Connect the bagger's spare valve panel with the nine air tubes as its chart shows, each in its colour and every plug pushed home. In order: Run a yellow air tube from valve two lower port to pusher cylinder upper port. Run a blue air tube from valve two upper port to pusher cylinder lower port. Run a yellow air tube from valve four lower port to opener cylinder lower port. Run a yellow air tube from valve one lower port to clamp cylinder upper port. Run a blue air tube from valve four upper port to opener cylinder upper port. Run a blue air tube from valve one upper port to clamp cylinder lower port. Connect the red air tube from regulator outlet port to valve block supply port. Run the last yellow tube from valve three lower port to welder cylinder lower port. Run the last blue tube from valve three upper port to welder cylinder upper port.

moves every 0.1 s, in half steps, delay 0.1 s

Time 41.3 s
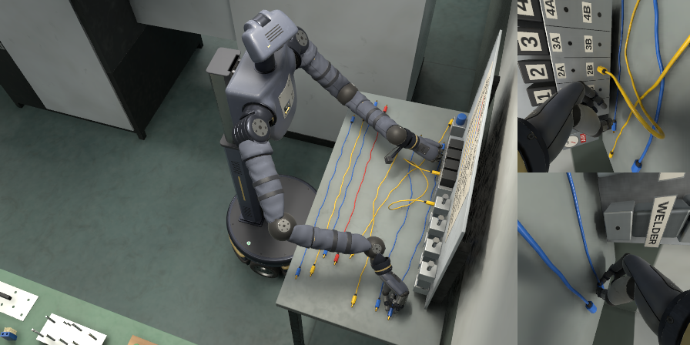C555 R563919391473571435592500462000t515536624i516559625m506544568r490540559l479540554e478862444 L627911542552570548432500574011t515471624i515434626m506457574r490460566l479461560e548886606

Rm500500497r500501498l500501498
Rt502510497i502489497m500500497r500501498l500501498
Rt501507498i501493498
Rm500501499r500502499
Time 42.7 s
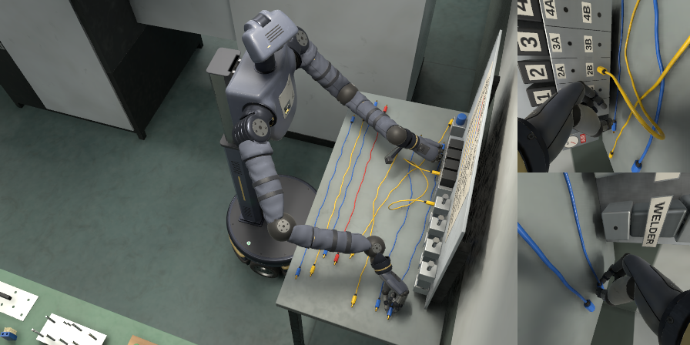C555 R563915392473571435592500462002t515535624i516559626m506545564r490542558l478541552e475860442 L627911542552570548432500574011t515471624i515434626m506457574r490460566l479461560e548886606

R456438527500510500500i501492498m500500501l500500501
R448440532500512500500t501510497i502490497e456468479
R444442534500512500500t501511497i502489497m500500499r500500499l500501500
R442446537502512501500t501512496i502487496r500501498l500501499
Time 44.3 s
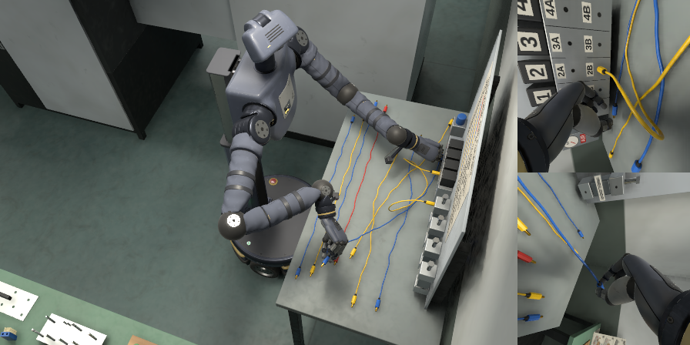C555 R510880424457571444579500439001t515536624i516559626m506545563r490543556l478542551e437832434 L627911542552570548432500574011t515471624i515434626m506457574r490460566l479461560e548886606

R475494487t501508497i502492497
R489496492t500507498i501493498m500500501l500500501
Rr500499501l500499501
R500500500m500500502
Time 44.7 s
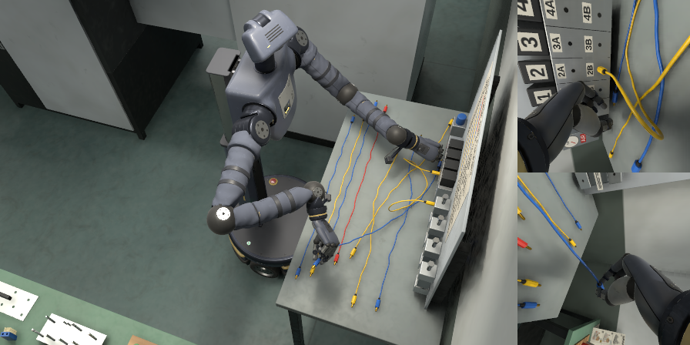C555 R506879421457571444579500438002t515535624i516559626m506545563r490543556l478542551e434827434 L627911542552570548432500574011t515471624i515434626m506457574r490460566l479461560e548886606

Rr500499501l501499501
R500500500
hold
R500500500
R501502498
hold
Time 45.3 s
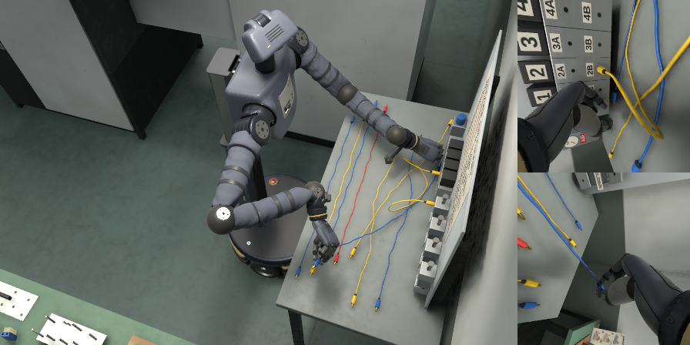C555 R506879421457571444579500438002t515535624i516560626m506545565r490542557l479541552e434827434 L627911542552570548432500574011t515471624i515434626m506457574r490460566l479461560e548886606

hold
hold
L493480495
L485460490
L476450478500502500500
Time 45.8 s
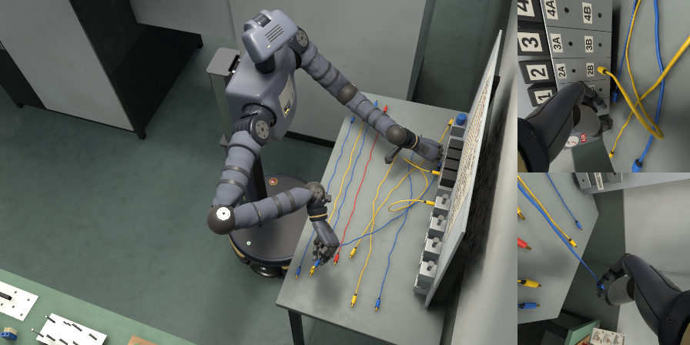C555 R506880421456571444579500438002t515535624i516560626m506545565r490542557l479541552e434827434 L626908541552570548432500574011t515471624i515434626m506457574r490460566l479461560e548885606

L470450464500504500500
L464466440
L463484422500504500500e497482442
L462494412500506500500e509468445
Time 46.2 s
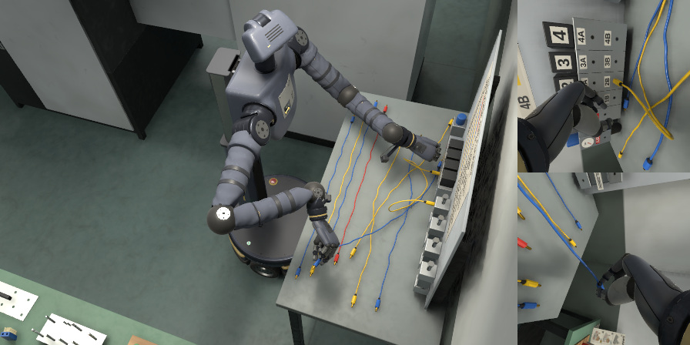C555 R506879421456571444579500438002t515535624i516560626m506545565r490542557l479541552e434827434 L619899531553570547434500575011t515471624i515434626m506457574r490460566l479461560e548882596

L464502413e520456451
R499500502 L471516423500504500500e518456454
L479530436e509464460
L490544456499504502500e508470471
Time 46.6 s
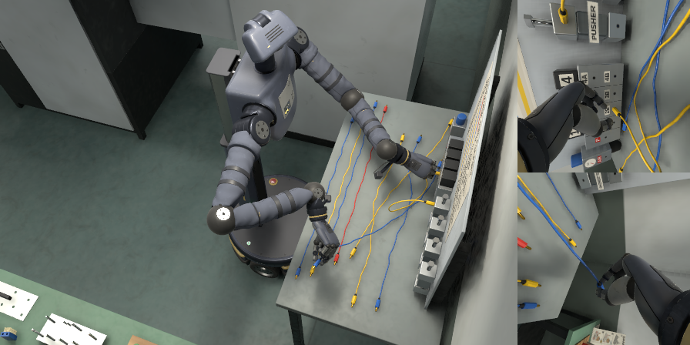C555 R506880421456571444579500438002t515535624i516560626m506545565r490542557l479541552e434827434 L613901513555570545437500577011t515471624i515434626m506457574r490460566l479461560e551873586

L500552473e508476481
L505552486e507484487
L504546491e503490490
L503538495e503490492
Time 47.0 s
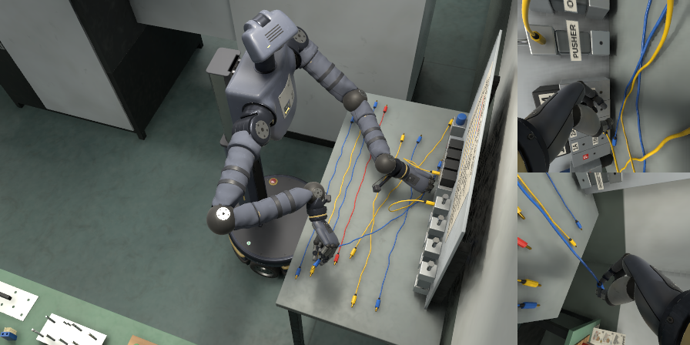C555 R506880421457571444579500438002t515535624i516560626m506545565r490542557l479541552e434827434 L612912507555570545438500578011t515471624i515434626m506457574r490460566l479461560e552869582

L501532498e503490495
L503522500e504490498
L500516500e502494497
L500508500
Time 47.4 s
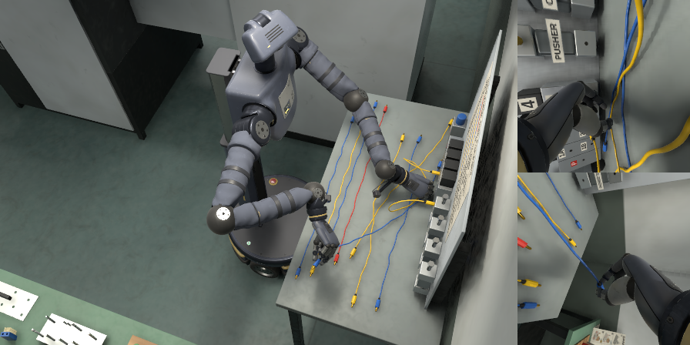C555 R506880421457571444579500438002t515535624i516560626m506545565r490542557l479541552e434827434 L613919506556570544438500578011t515471624i515434626m506457574r490460566l479461560e553867581

hold
hold
L491500506
L480500510e512502518
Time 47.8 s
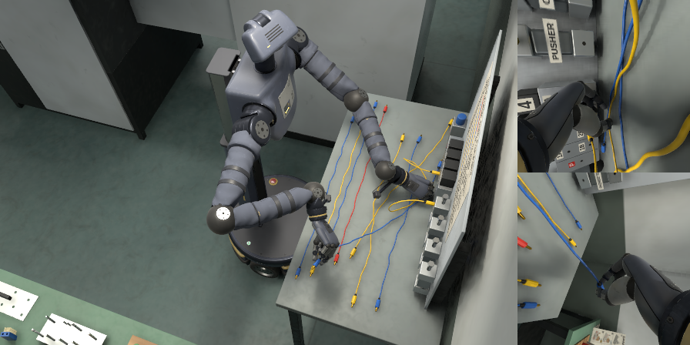C555 R506880421456571444579500438002t515535624i516560626m506545565r490542557l479541552e434827434 L612919507555571544438500578011t515471624i515434626m506457574r490460566l479461560e553867581

L471500516e517498524
L463500520e513504526
L459500523e506512529
L458500521e503514527
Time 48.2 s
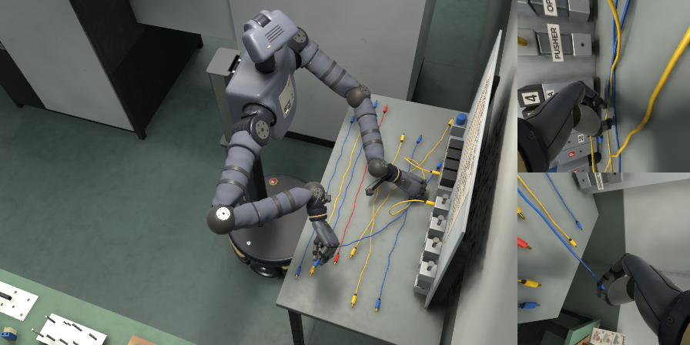C555 R506880421456571444579500438002t515535624i516560626m506545565r490542557l479541552e434827434 L604919511556571544438500578011t515471624i515434626m506457574r490460566l479461560e556869588

L462500519i500501499e502512521
Rt502508498r499500501 L466500517
L471500514
L479496512
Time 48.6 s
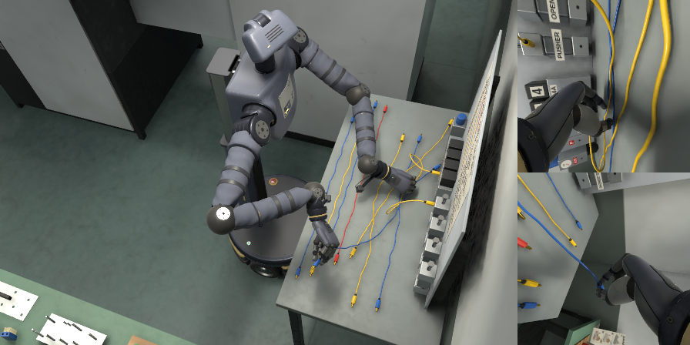C555 R506880421456571444579500438001t515535625i515560626m506545565r490542558l479541552e434827434 L597919514556571544438500578010t515471624i515435625m506457574r490460566l479461560e556871592

L494478505
L510460497
L524456490
L532462486
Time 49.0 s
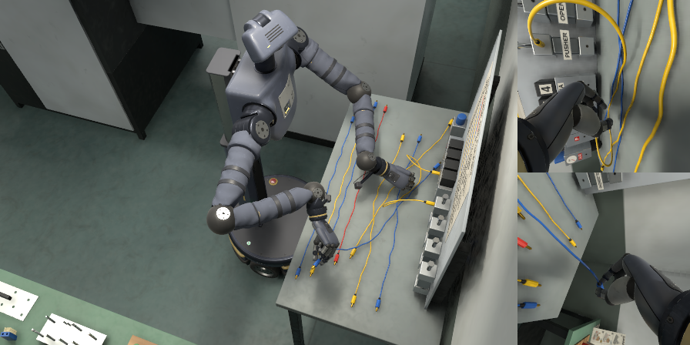C555 R506880421457571444579500438001t516536625i515560626m506545565r490542558l479541552e434827434 L598912514555571544438500578010t515471624i515435625m506457574r490460566l479461560e558869592

L529474486
L524482490
Rt500507498 L512490497
L503496500
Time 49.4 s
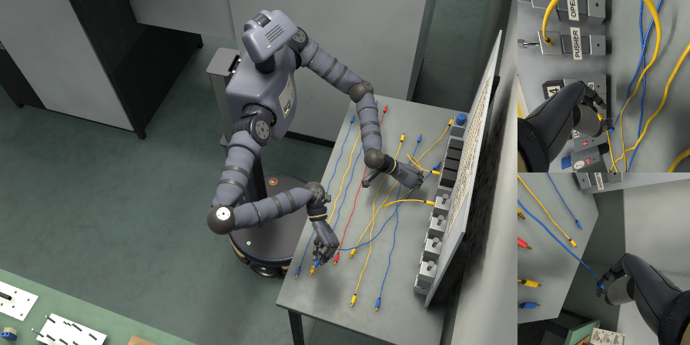C555 R506880421457571444579500438001t516536625i515560626m506545565r490542558l479541552e434827434 L603908512555571544438500578010t515471624i515435625m506457574r490460566l479461560e559866590

hold
hold
hold
R515488489499498502500 L501500498500498500500
R532476476496494502500 L503502495500496500500
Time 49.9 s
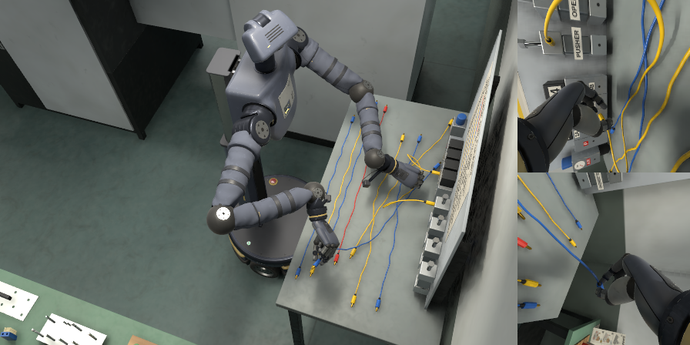C555 R506879421456571444579500439001t516536625i515560626m506545565r490542558l479541552e434828434 L603908512555571544438500578010t515471624i515435625m506457574r490460566l479461560e559866590

R544470470496490502500 L505504493500496500500e501488488
R550466464496488502500 L505504493500496500500e504484488
R552462461496488502500t500508497i502491497 L505502493500496500500e500486486
R552462461494488501500t500509497i502490497m500500499r500501499 L505502493500494500500e499488484
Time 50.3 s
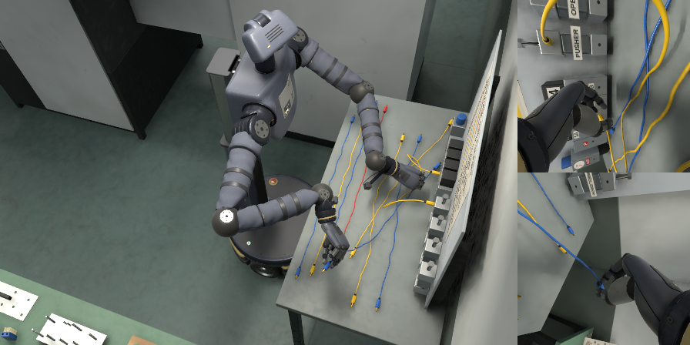C555 R516872414459568439583500444001t516536625i516560626m506545565r490542558l479541552e439832433 L604909511554570546435500576010t515471624i515435625m506457574r490460566l479461560e559863586

R553464460493488503500t500511496i502489496l500501499 L505502493498494499500e497490483
R555468458493488503500t500513496i501488496r500501498 L505504493500496500500e495496487
R555474453494488501500t501514495i502487495m500500499e534514497 L505504493500496500500
R554478452494486501500t501515495i502485495e536512498 L505502493500494500500
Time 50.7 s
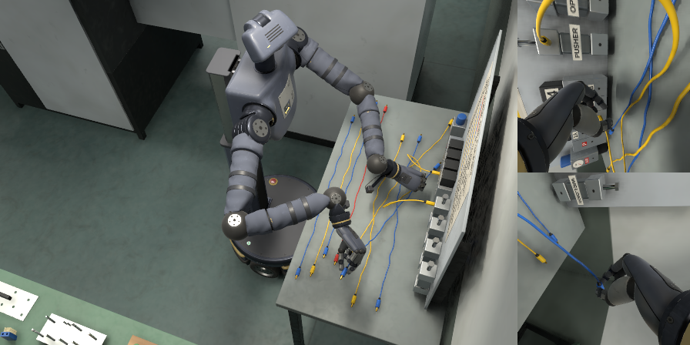C555 R528865404464565433588500452001t515536624i516559626m506545564r490543557l478542551e447837433 L605909509552570548432500574010t515471624i515435625m506457574r490460566l479461560e558862583

R555484451493486503500m500500499e536512498 L502502494
R554490448494488501500 L503502495500496500500
R553490447494488501500 L503502495500496500500
R548492443496488502500 L503502495500496500500
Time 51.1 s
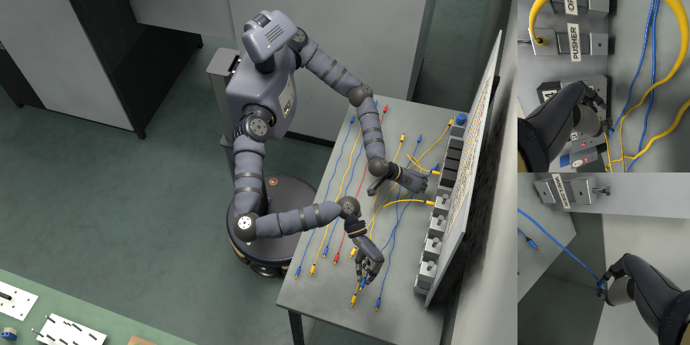C555 R541861392469562428592500460001t515536624i516559626m506545563r490543556l478542551e456840433 L606910508550571550430500571010t515471624i515435625m506457574r490460566l479461560e556862580

R535494437496490502500 L505502496500496500500
R522498432 L502500497
R508500434498496499500 L501500496500498500500
R499500440 L502502497500496500500
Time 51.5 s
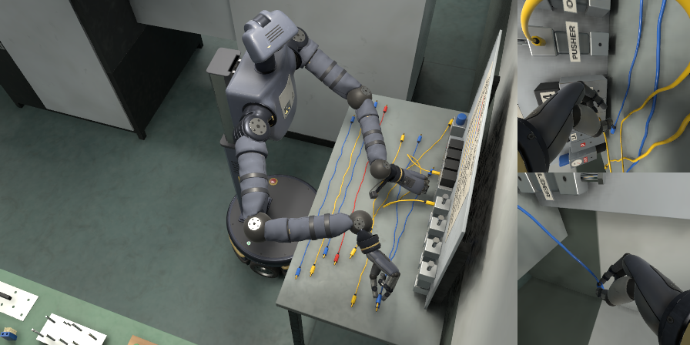C555 R548861378472560425594501465001t515536624i516559626m506545563r490543556l478542551e461841433 L607910507549571551428500569010t515471624i515435625m506457574r490460566l479461560e555861578

R493500448 L502500497
R494500457 L502500497498498499500
R494500467t501513496i502488496
R496500478498500499500t501509497i501492497 L501502498500498500500
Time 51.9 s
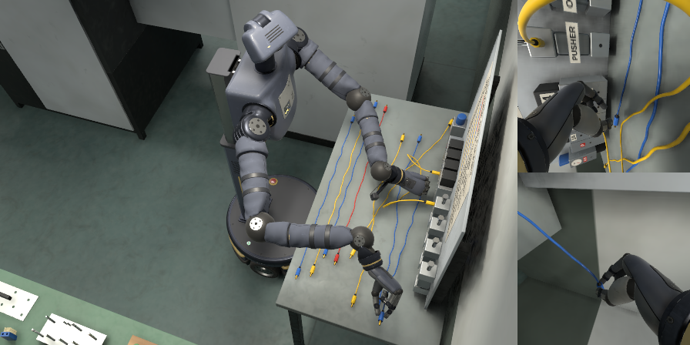C555 R547861367472560425594500466001t515536624i516559626m506545563r490543556l478542551e462841433 L607911506548571552426500568010t515471624i515435625m506457574r490460566l479461560e554861576

R497500488t501507498i501494498
Ri501493498m500500501r500500501l500500501
hold
Rm500500502
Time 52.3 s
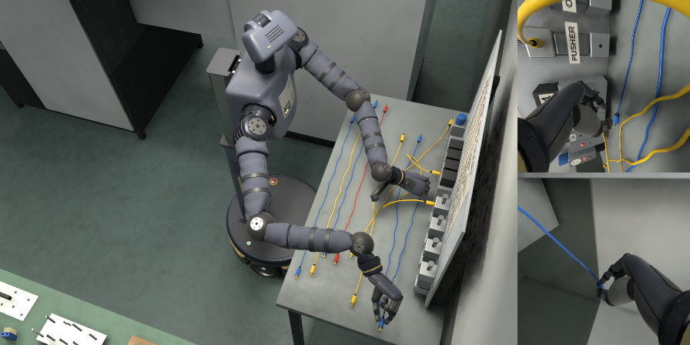C555 R547861365473560424594500466001t515536624i516560626m506545563r490543557l478542552e462841433 L607911506548571552426500567010t515471624i515435625m506457574r490460566l479461560e554861575

hold
hold
R495500489 L504500501500496500500
R490500480 L510500500500490500500
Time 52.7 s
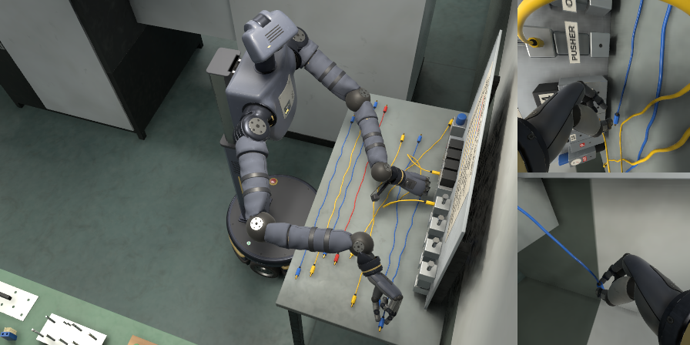C555 R546861364473559424594500466001t515536624i516560626m506545565r490543557l478542552e462841433 L608911506547571553425500566010t515471624i515435625m506457574r490460566l479461560e553861575

R486498478 L510498497500488500500
R488498479 L507498497500490500500
R492500484 L506498499500492500500
R495498489 L504500501500494500500
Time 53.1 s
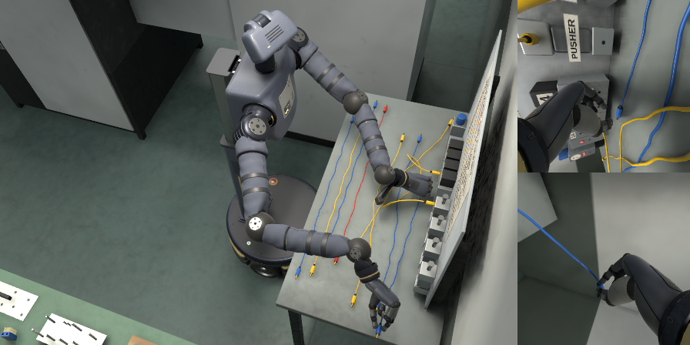C555 R544861359473560424594500466001t515536624i516560626m506545565r490543557l478542552e462840433 L609911506543571557420500560010t515471624i515435625m506457574r490460566l479461560e550859570

R496498495 L503500500
L502500501
hold
hold
hold
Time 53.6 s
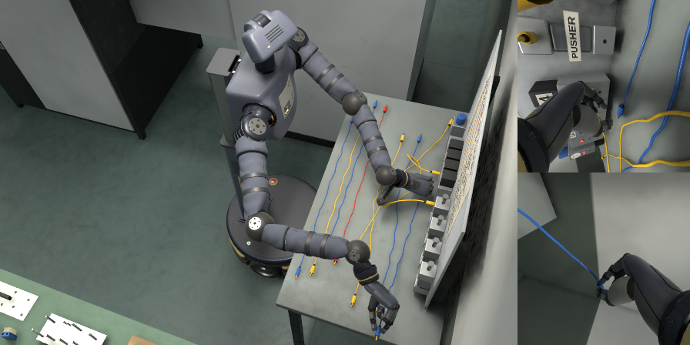C555 R544861359473559424594500466001t515536624i516560626m506545565r490543557l478542552e461840433 L610911506542571557419500559010t515471624i515435625m506457574r490460566l479461560e550858569

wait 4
R500498503 L498508499500506500500
L497516498500512500500
L497520498500514500500
L497520498500514500500
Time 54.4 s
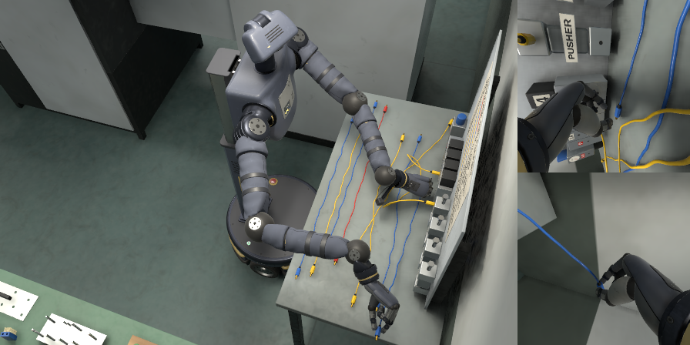C555 R544861359473559424594500466001t515536624i516560626m506545565r490543557l478542552e461840433 L609913505545571555423500564010t515471624i515435625m506457574r490460566l479461560e551860571

R500500500 L498522499500510500500
L498524499500506500500
L498520499
L498514499
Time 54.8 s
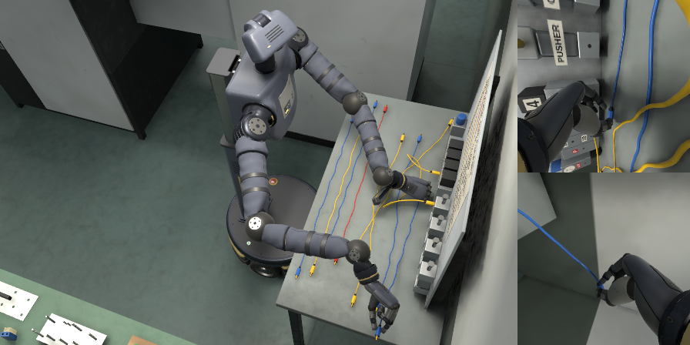C555 R544861359473559424594500466001t515536624i516560626m506545565r490543557l478542552e461840433 L609918505549570552427500569010t515471624i515435625m506457574r490460566l479461560e550863572

hold
hold
L500504503t500497500i500501500
L502506501t501494499i501504499m500500497r500500497l501499498
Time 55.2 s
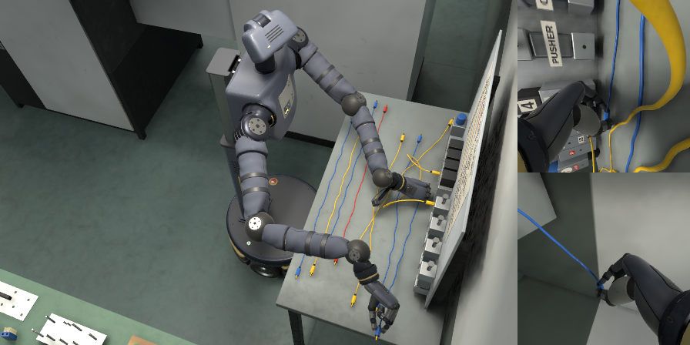C555 R544861359473559424594500466001t515536624i516560626m506545565r490543557l478542552e461840433 L609919504549570552427500569010t514471624i515435625m506457574r490460566l479461560e550863572

Lt501494499i501505499
Lt501494499i501506499m500500497r500500497l501500497
Lt501497499m500500497r500500497l500500497
Lt501502501i500499501m500500497r500500497
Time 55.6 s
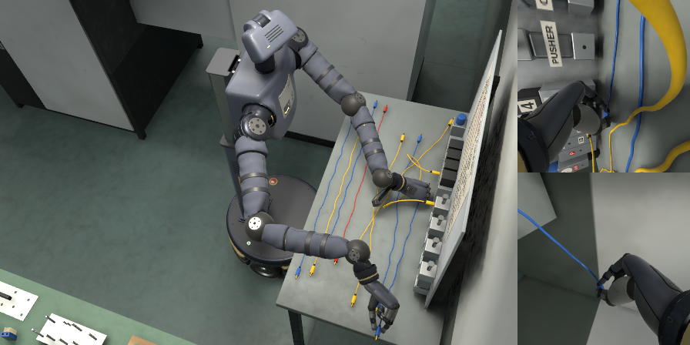C555 R544861359473560424594500466001t515536624i516560626m506545565r490543557l478542552e461840433 L609919504549570552427500569003t515465623i515438624m506457571r490460562l479461556e549863572

Lr500499498
Lt500501500i500501500m500500501r500499501l500500501
Lt501494499i501506499m500500501l500500501
Lt502489497i502511497m500499499r500499499l500499499
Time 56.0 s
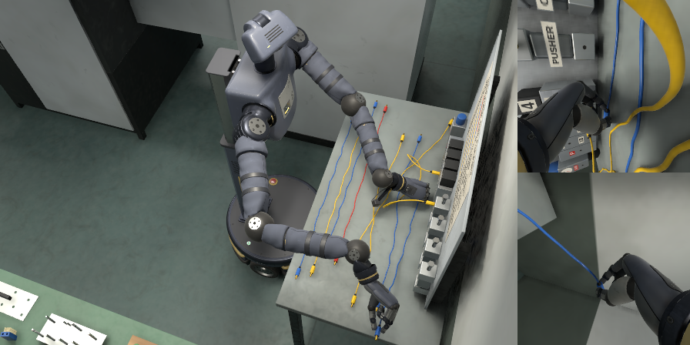C555 R544861359473559424594500466001t515536624i516560626m506545565r490543557l478542552e461840433 L609919504549570552428500569004t515466624i515438625m506457570r490459562l479461556e549863572

Lt501488496i502513496m500500497r500500497l501499498
Lt501490497i502513496m500500497l501499498
Lm500500497r499499497l500499498
Lm500500497l500500498
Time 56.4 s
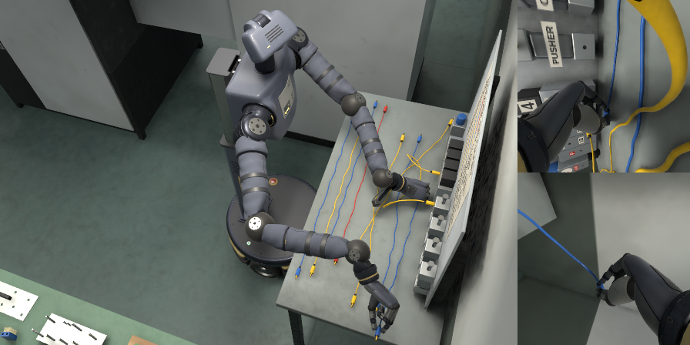C555 R544861359473559424594500466001t515536624i516560626m506545565r490543557l478542552e461840433 L609919504549570551428500569001t515463623i515439625m507456566r490459559l479459554e549863572

Lr500499498l500500498
Lt501490497i502513496m500499498r500499498l500499498
L499500504
L499496504
Lt501491497i502510497m500500499
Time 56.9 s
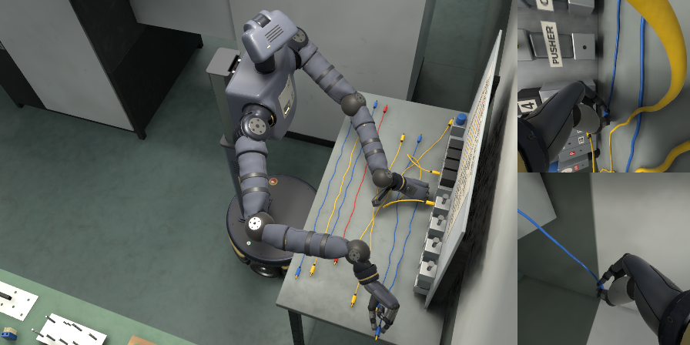C555 R544861359473560424594500466001t515536624i516560626m506545565r490543557l478542552e461840433 L609919505549570552427500569001t515464624i516440625m507455563r490457556l478458551e550863572

Lt501495499i501505499
Lt501496499i501504499m500500501r500500501
Li500504499l501501501
R502502504 L500496500m500500502
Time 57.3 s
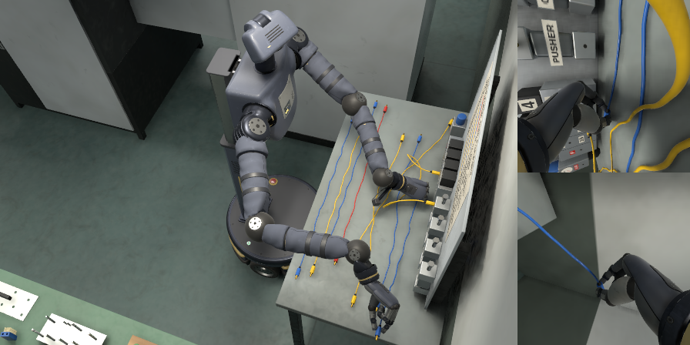C555 R544861359473559424594500466001t515536624i516560626m506545565r490543557l478542552e461840433 L609919505549570552427500569002t515465624i516440625m507455563r490457556l478458551e550863572

R508514520500496500500 L496484502t500494499i500505499r500500501
R514530539500492500500 L492470504500502500500
R520544558501488498500 L490458507500504500500
R525554572503486500500 L489448512500508500500t501494498i501507498l500500501e534486534
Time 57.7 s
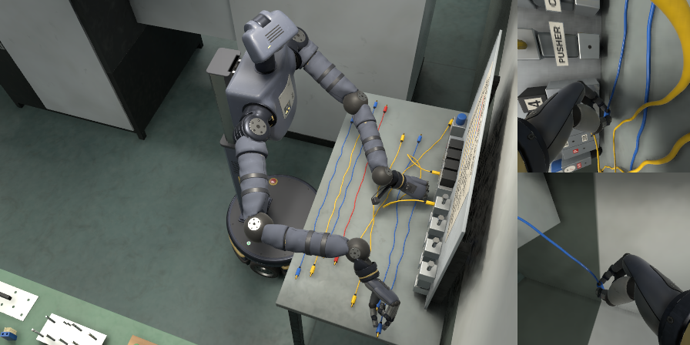C555 R546865365476560423595500470001t515536624i516560626m506545565r490543557l478542552e459842433 L608914505549570551428500570002t515464624i515439625m507455565r490457557l479459552e553862576

R527560579503484500500 L488442513500516500500e544478546
R530562583504482498500 L486440517500522500500t501492498i501508498e547474555
R531564584504482498500 L486444520500524500500t501491497i501509497m500500499r500500499l500500499e543478557
R531564584504484498500 L485448521500524500500t502489497i502511497e537482556
